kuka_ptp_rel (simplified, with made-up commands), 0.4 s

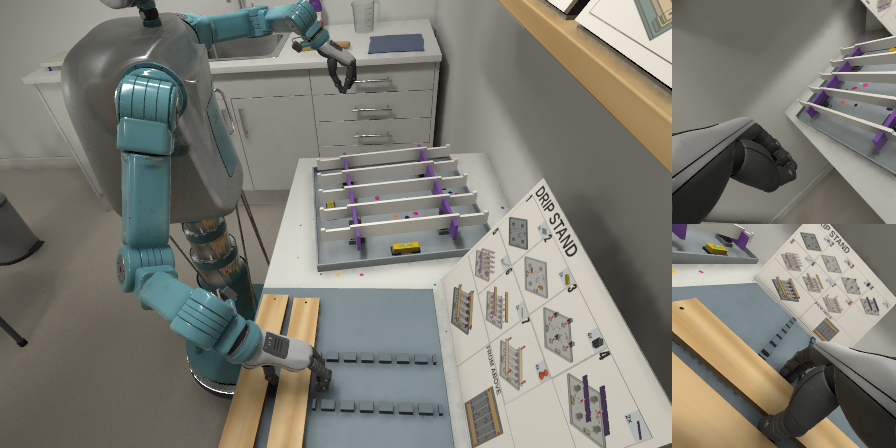R joints -14 23 66 102 52 -82 -36, 229 -617 24, 0 0 -100, 97 -25 0, 63, tips 15 8 125, 21 86 126, 4 86 126. L joints 82 50 -72 120 58 -77 51, 483 159 212, 0 0 -100, -95 32 0, 0, tips 14 -42 123, 21 -50 125, 4 -49 124. Torso joints 355. Base. Camera 282 -989 675, 9 76 -65, 98 -19 -8

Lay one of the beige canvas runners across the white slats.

R: PTP_REL {A1 3.25, A2 -1.27, A3 1.66, A4 0.04, A5 -2.37, A6 -2.71, A7 -2.22}
R: GRIP(62.2)
R: SET_thumb({thumb_x 0.2, thumb_y 2.0, thumb_z -0.2})
R: SET_index({index_x 0.0, index_y -1.9, index_z -0.1})
R: SET_middle({middle_x 0.0, middle_y -2.2, middle_z 0.0})
